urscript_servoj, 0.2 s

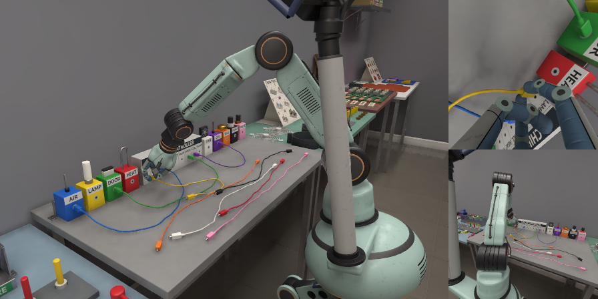R joints -27 20 104 -51 24 70, 540 212 870, 53 -1 -85, 85 -1 53, 19, tips 0 28 101, 12 3 144, -12 3 144. Torso joints 149. Base. Camera -253 933 1354, 53 -77 -34, -82 -57 1
servoj([-0.4740, 0.3469, 1.8238, -0.8917, 0.4244, 1.2140])
rq_move(221)
set_thumb([0.000, 0.028, 0.101])
set_index([0.012, 0.003, 0.144])
set_middle([-0.012, 0.003, 0.144])
set_torso([0.149])
set_base([0.000, 0.000, 0.0000])

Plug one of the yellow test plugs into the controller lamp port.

servoj([-0.4677, 0.3586, 1.8179, -0.8964, 0.4136, 1.2146])
rq_move(225)
set_thumb([0.000, 0.028, 0.102])
set_index([-0.010, 0.002, 0.132])
set_middle([0.010, 0.001, 0.132])
